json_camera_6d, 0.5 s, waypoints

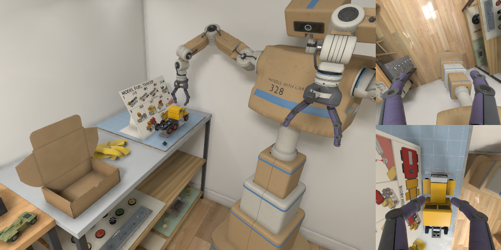R -47 -143 1413, -5 89 45, 88 25 -40, 51, tips 0 -34 146, 0 33 147. L 364 20 665, -3 89 46, -67 -36 65, 126, tips 0 75 146, 0 -74 147. Base. Camera 690, 3 -89 -46
{"right": {"position": [-0.047, -0.143, 1.413], "rotation": [0.468, -0.380, 0.798, 0.882, 0.252, -0.398], "gripper": 0.051, "thumb": [0.000, -0.034, 0.146], "index": [0.000, 0.033, 0.147]}, "left": {"position": [0.364, 0.020, 0.665], "rotation": [-0.744, 0.289, -0.603, -0.668, -0.361, 0.651], "gripper": 0.126, "thumb": [0.000, 0.075, 0.146], "index": [0.000, -0.074, 0.147]}, "base": [0.000, 0.000, 0.000]}

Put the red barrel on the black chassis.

{"right": {"position": [-0.045, -0.201, 1.394], "rotation": [0.468, -0.385, 0.795, 0.882, 0.251, -0.398], "gripper": 0.090, "thumb": [0.000, -0.054, 0.146], "index": [0.000, 0.053, 0.147]}, "left": {"position": [0.364, 0.020, 0.665], "rotation": [-0.744, 0.288, -0.602, -0.667, -0.363, 0.651], "gripper": 0.126, "thumb": [0.000, 0.075, 0.146], "index": [0.000, -0.074, 0.147]}, "base": [0.000, 0.001, 0.000]}
